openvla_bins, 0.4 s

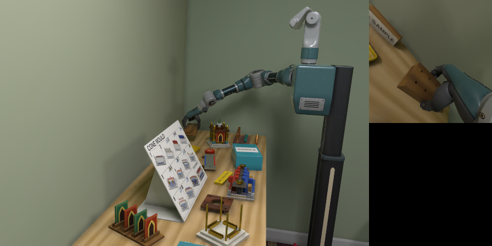R 47 26 2129, 1 88 48, -99 -6 12, 66, tips 15 7 125, 24 88 126, 7 88 125, -10 42 56, -22 42 51. Base. Camera 617, 3 -97 -24

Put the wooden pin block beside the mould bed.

128 128 128 128 128 128 137 128 128 128 128 128 128 128 128 128 128 128 128 128 128 128 97 155 137
